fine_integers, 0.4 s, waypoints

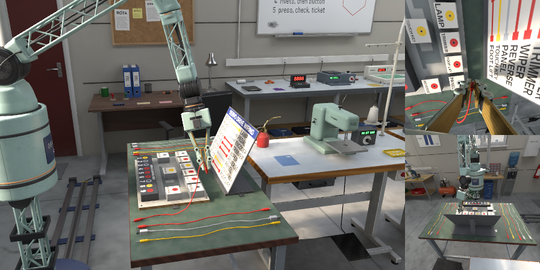R 792 -140 938, 13 -27 -95, 96 -19 19, 10. Base. Camera 489 -1459 1556, 20 92 -34, 98 -21 0
79153,-14018,93798,22162,17752,-976,987,0,0,0

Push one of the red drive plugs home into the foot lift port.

75543,-8661,91899,19809,19058,-4517,0,-5,2,-1
